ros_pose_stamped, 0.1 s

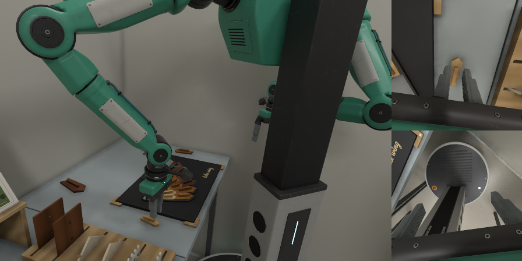R 176 -132 179, -2 15 -99, 12 -98 -16, 110. L 7 382 53, 0 0 -100, -70 71 0, 19. Base. Camera -623 543 561, 86 -38 -34, -38 -92 7
right_pose: {position: {x: 0.1761, y: -0.1316, z: 0.1792}, orientation: {x: -0.995, y: -0.058, z: 0.008, w: 0.078}}
right_gripper: {position: 0.1100}
left_pose: {position: {x: 0.0072, y: 0.3819, z: 0.0525}, orientation: {x: -0.381, y: 0.924, z: 0.002, w: 0.000}}
left_gripper: {position: 0.0191}
base: {forward: 0.0000, left: 0.0000, turn_left: 0.000}

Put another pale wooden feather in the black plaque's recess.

right_pose: {position: {x: 0.1761, y: -0.1315, z: 0.1792}, orientation: {x: -0.995, y: -0.058, z: 0.008, w: 0.078}}
left_pose: {position: {x: 0.0085, y: 0.3822, z: 0.0528}, orientation: {x: -0.383, y: 0.924, z: 0.002, w: 0.000}}
